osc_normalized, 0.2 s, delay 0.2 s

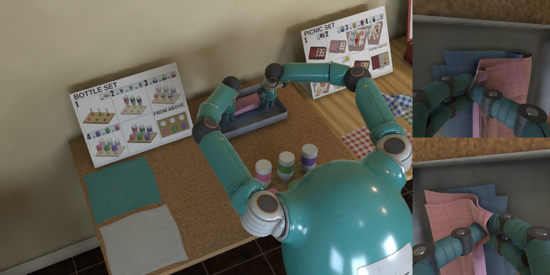R 691 -129 41, 33 -2 -94, -94 4 -34, 0, tips 0 -5 141, 12 7 144, -12 5 145. L 703 48 42, 34 -1 -94, 94 -6 34, 0, tips 0 -3 141, 12 -16 145, -12 -15 145. Base. Camera -557 646 1405, 63 -26 -73, -43 -90 -6

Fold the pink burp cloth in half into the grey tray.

[-0.016, 0.000, -0.013, 0.000, 0.012, 0.000, 1.00, 0.000, 0.000, 0.000, 0.000, 0.000, 0.000, 0.000, 0.000, 0.000, -0.018, -0.001, -0.019, -0.001, 0.020, 0.002, 1.00, 0.000, 0.000, 0.000, 0.000, 0.000, 0.000, 0.000, 0.000, 0.000, 0.000, 0.000, 0.000]
